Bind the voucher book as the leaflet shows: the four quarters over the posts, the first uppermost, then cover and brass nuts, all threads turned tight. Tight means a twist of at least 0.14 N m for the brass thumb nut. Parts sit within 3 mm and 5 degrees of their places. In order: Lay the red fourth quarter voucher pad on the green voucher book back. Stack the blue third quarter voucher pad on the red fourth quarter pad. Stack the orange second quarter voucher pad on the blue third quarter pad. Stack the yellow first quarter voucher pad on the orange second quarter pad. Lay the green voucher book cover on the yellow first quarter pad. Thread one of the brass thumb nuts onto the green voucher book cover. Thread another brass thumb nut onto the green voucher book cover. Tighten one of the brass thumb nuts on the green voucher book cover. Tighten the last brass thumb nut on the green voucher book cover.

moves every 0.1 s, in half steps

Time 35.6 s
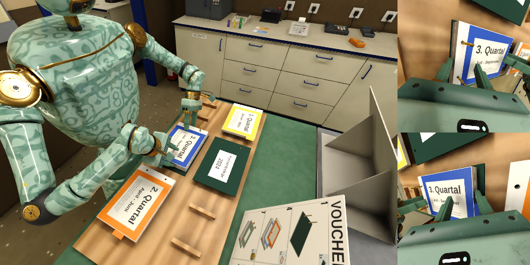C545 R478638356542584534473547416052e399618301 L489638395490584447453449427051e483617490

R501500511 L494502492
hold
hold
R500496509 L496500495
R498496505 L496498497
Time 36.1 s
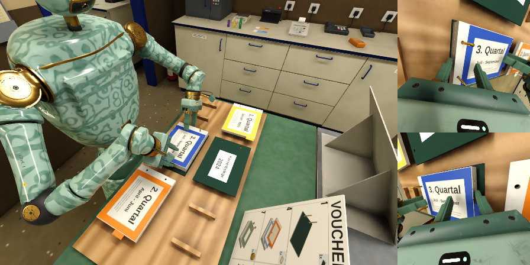C545 R478638356542584534473547416051e399618301 L490638395490584447453449427050e482618490

R496494502 L498496501
R496488497 L500488504
R496472495 L501470506
R495456494 L500454504
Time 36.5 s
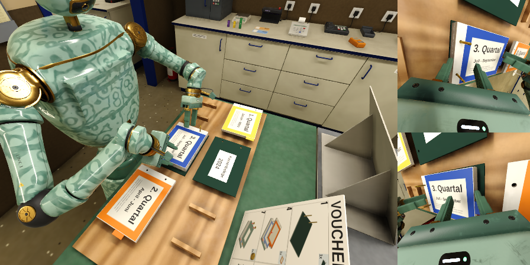C545 R477634355542584535474548417050e398617299 L490634395490584446454448428050e483616491

R492444488 L497444493
R485440478e503464474 L490440478
R471456456501500502500e474468468 L479456455
R458474438502500504500e443472463 L471476434
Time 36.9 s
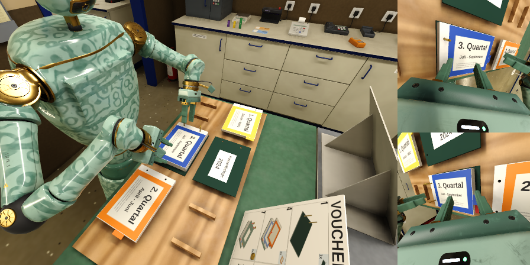C545 R473623348542584535473549417050e397609294 L487624389489584446453448428050e490611485

R449490425504500503500e420474462 L464490420
R445498417504500503500e407472467 L462498414
R445502416504500503500e403468473 L461502412
R443502416504500503500e403458477 L460502411
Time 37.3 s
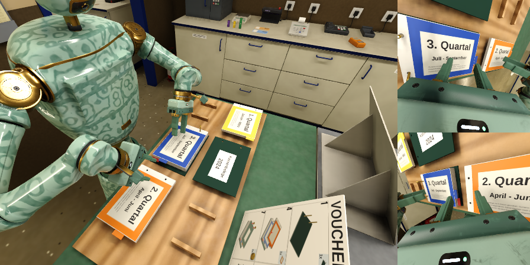C545 R461623330541583538472550418050e378603286 L478623370489584447453448428050e492612466

R443502416502500504500e407454482 L458502411
R445500416502500504500e414446487 L461502412
R445502416503500505500e418438490 L461504412
R443502416504500505500e424428494 L461502412
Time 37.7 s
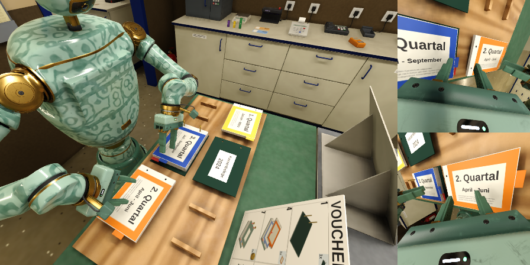C545 R449623312538583539471551419050e359591283 L469624351489584447453448428050e489612446

R446502424504502503500e435418498 L464502420
R450500431502502504500e450386497 L466502428
R463500449501500502500e478360500 L474500446
R477500466e494388501 L485500463
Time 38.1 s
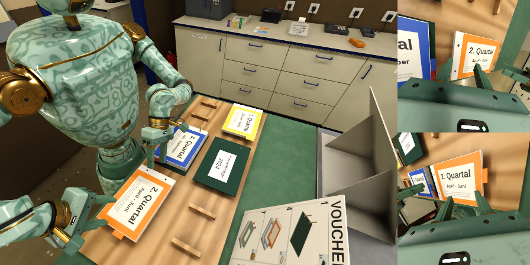C545 R440623299538583540470552420050e348568283 L463624337489584447453448428050e483610432

R489498481e499448503 L493500481
Re503486501
R497500499
R498500501
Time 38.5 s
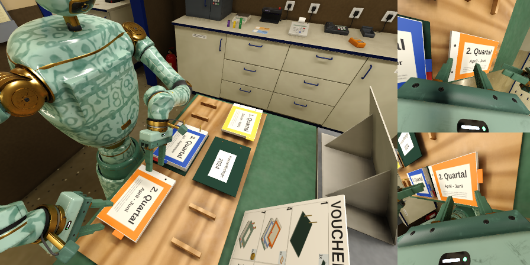C545 R439623297538583540470552420050e348560283 L462624335489584446453448428050e482610429

hold
hold
hold
L501500502
hold
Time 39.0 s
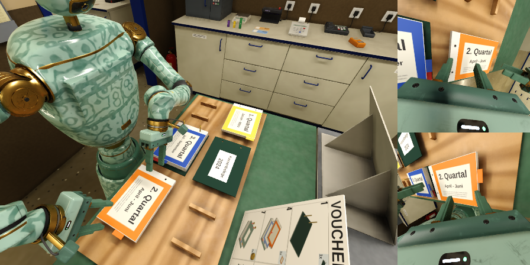C545 R439623297538583540470552420050e348560283 L462624336489584446453448428050e482610430

hold
L500500500
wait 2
R500510500 L498508501500502500500
R501522502 L498520501
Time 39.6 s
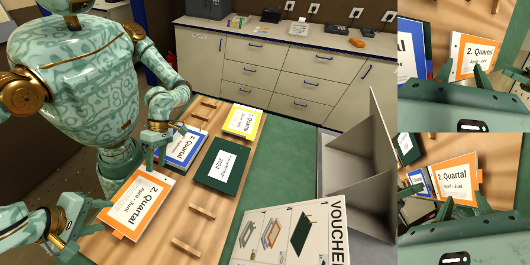C545 R439625297538583540470552420050e348561283 L462626336489584446453448429050e482611430

R503540501 L498534501500502500500
R504550503 L496544500
R505548506 L494544496500502500500
R507536510 L495536494
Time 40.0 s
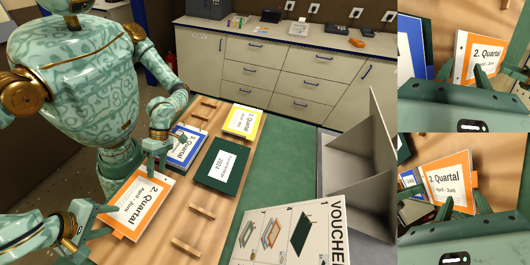C545 R440635298538583541470552420050e348575283 L462634335488584446452448429050e479615431

R506520513 L494520492
R504508514 L493508490
R504502509 L494502492
R504500509 L494500492
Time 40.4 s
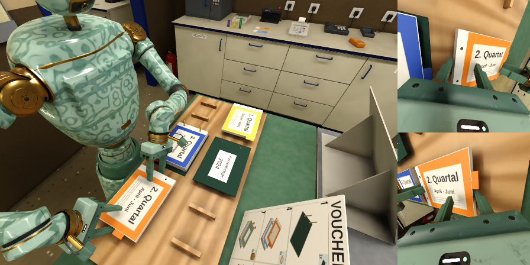C545 R440637299537584539469551420051e349580284 L461636334489584447452449429051e478616430

L494500492
R504500509
L492500493496502502500
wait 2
R505492511 L492492493
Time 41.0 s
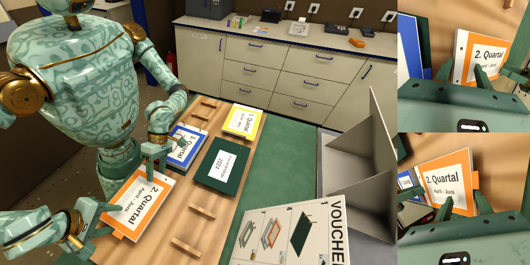C545 R440637299537585539469550419052e349580284 L461636333489584448452449429051e478616430

R506480513 L493480494
R507456519 L496454502
R512440530 L502436513
R522438547 L510434531e525482515
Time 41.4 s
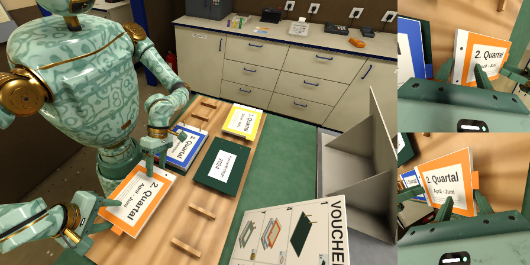C545 R441629301537585538469550419052e349577283 L462629335489584448451450429051e481612430

R533450566 L519446551
R545470585505496497500 L531468570
R552484601 L538484584495500504500
R557492610 L542494593e525512594
